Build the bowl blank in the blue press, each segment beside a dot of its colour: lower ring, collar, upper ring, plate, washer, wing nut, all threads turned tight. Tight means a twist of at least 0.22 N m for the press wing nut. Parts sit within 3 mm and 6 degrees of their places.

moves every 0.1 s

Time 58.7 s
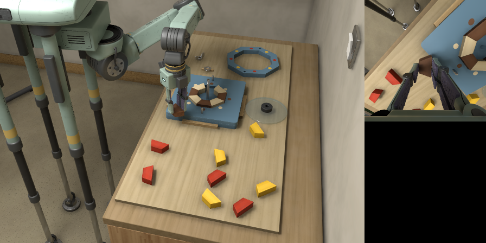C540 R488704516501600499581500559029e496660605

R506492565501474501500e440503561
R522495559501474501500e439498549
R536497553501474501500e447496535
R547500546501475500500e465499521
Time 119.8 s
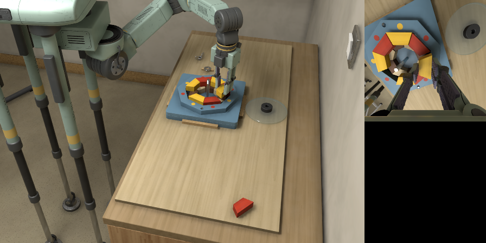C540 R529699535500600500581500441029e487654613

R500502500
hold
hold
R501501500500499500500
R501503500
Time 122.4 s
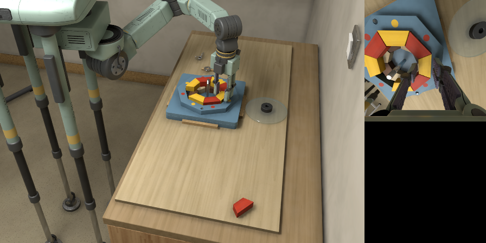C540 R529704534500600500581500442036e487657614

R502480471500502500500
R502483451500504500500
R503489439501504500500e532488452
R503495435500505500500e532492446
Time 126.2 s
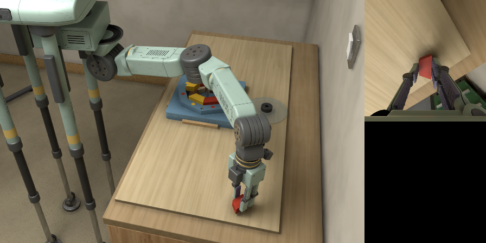C540 R534715425500600500560500420029e506662511

R489486539500520500500e517489547
R486485553500527500500e519491561
R483486561500531501500e516492566
R482487565501533501500
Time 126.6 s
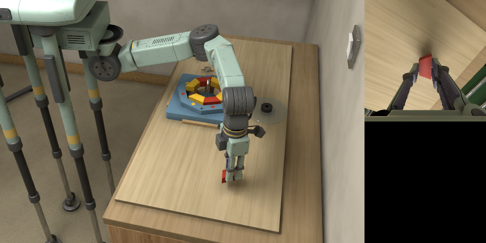C540 R527708449501600499522498402029e513658535

R481488565501532501500
R481489566501533501500
R481490566501534501500
R482491565502534501500
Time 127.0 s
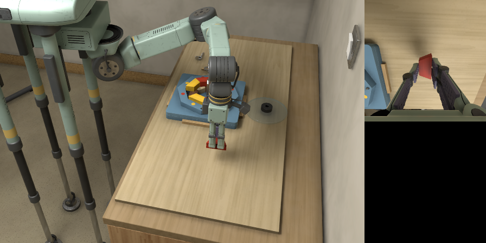C540 R519704477501600499474499404029e513656563

R482491564502533501500e490510558
R482491565501533501500e484509560
R481492566501533501500e476502562
R481492565501533501500e470499560
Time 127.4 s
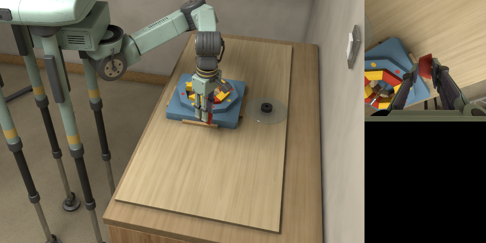C540 R511700504501600499432500427029e506659590

R482493564501533501500e462496559
R482494565501533501500e454495558
R482495564501532501500e447494555
R484497554501528501500e452499545
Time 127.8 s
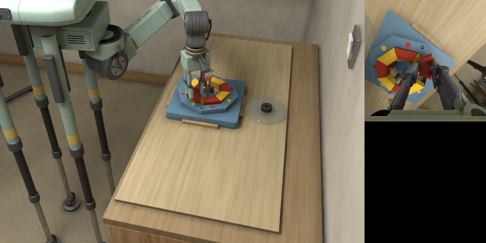C540 R504698528500600499408500461029e487657615

R488499543501522501500e459500533
R493502527501514501500e473501520
R496503515501508500500
R499503505
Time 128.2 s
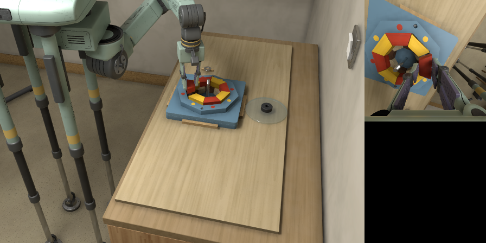C540 R500699541500600500401500483029e474658625

R500503501
R500503500
R500501500
hold
hold
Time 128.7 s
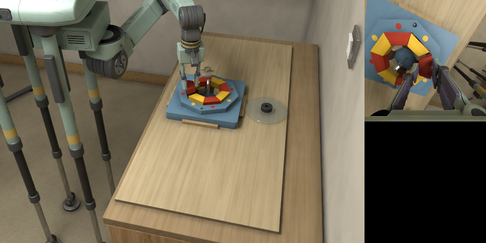C540 R500700541500600501401500484029e474659625

R500501500
R501503500499501501500
R501505500
R501505500
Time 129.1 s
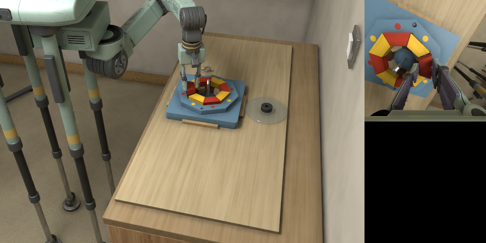C540 R501701541499600500401499485029e474660625

R501505500
R501505500
R501506500
R501506500
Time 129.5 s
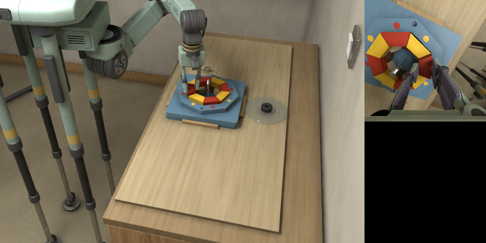C540 R501704541499600500401499485029e474661625

R500505500
R500505500
R500505500
R500505500
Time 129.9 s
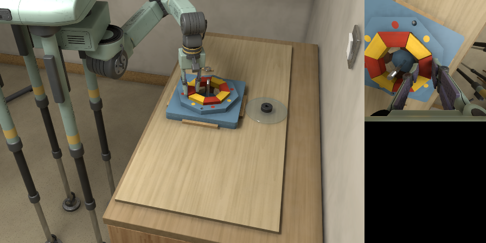C540 R501706541499600500401499485029e475662626

R500504500
hold
hold
hold
R500500500500500500510
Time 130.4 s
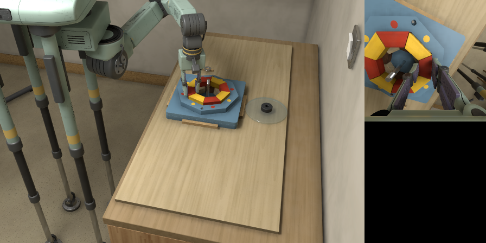C540 R501707541499600500401499485029e475663626

R500500500500500500507
hold
hold
hold
hold
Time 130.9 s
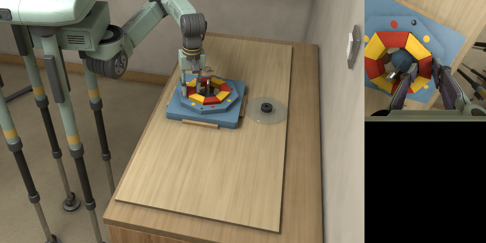C540 R501707541499600500401499485036e475663626

R502493499
R506487495500500500520
R519486485
R534489475
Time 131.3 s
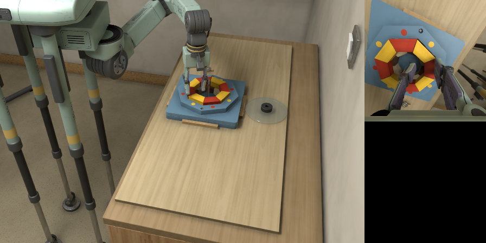C540 R507702537499600500401499485047e478660623

R545494469
R550498469500500499500
R554502474
R558505481
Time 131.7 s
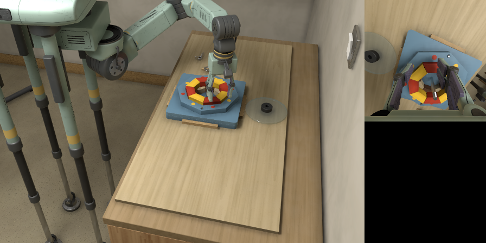C540 R528701525499600500401499485056e493657608

R560508491
R561510500
R559511508
R558513514
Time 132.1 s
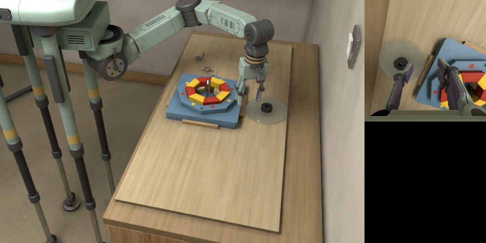C540 R554705526499600500401499485056e501660598

R550513516
R539513514
R525510510
R513508506
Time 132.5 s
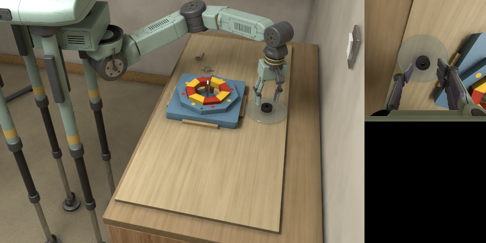C540 R568710531499600500401499485056e505664594

R505506503
R501505501
hold
hold
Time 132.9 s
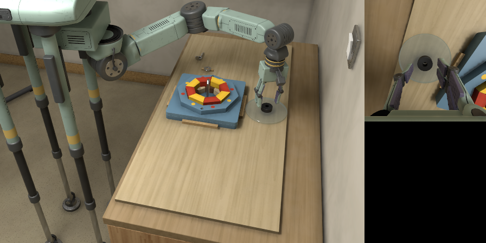C540 R568711531500600500401500485056e505665594

hold
R500505500
R500510500
R500513500501499499500
R500513500501499499474
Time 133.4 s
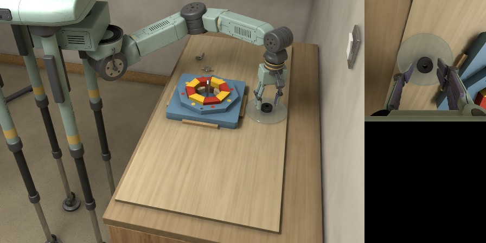C540 R568714531500600500401500484056e505666595

R500509500500500500500
R500505500
hold
hold
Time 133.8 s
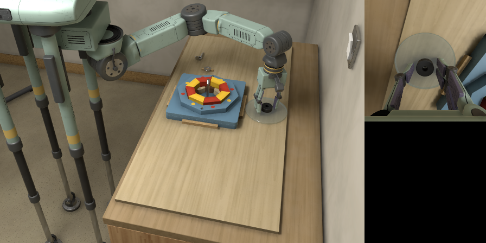C540 R568718531500600500401500484049e505667595

hold
hold
hold
hold
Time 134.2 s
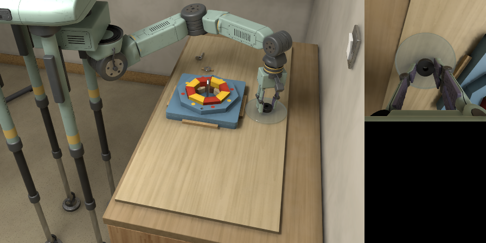C540 R568718531500600500401500484039e505667595

R500491500
R499479500
R490463502
R479452505
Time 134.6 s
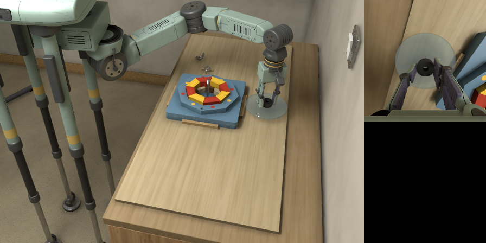C540 R568712531500600500401500484039e504663595

R465452509
R455461511
R447471513
R442477514
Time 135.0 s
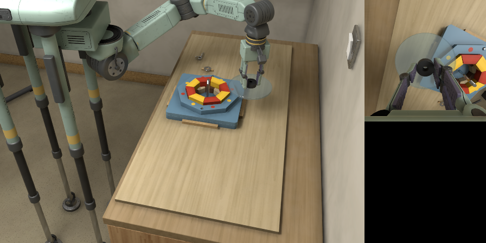C540 R549693536501600500401501484039e495654604

R439483515
R439488515
R445494514
R455500511
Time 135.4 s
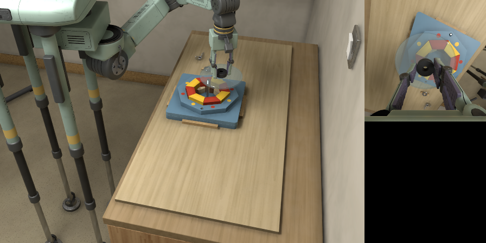C540 R527687541502600500401502484039e481652617

R470504507
R485505504
R495505501
R499504500
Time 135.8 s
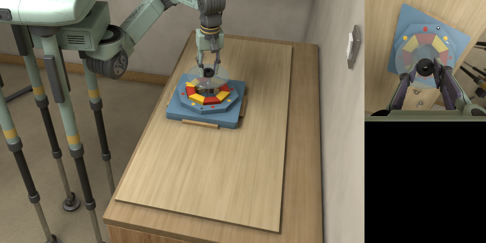C540 R516689544500600500401500484039e476653621

R500502500
hold
hold
R501502500
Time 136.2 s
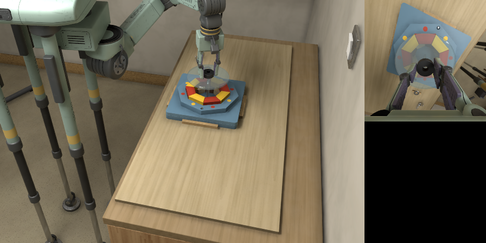C540 R516690544500600500401500484039e476653621

R501504501
R501505501
R500505500
R500506500
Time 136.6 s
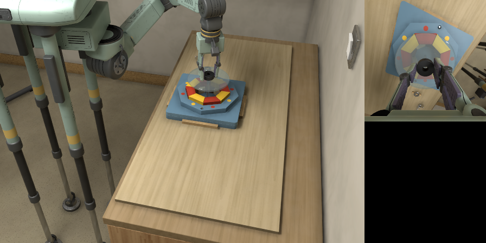C540 R516692544500600500401500484039e476654621

R500508500
R500511500
R500514500
R500514500
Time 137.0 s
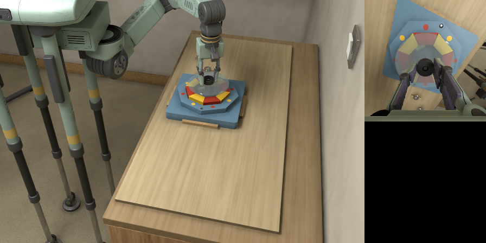C540 R516698544500600500401500484039e477656622

R500512500
R500509500
R500507500
R500504500
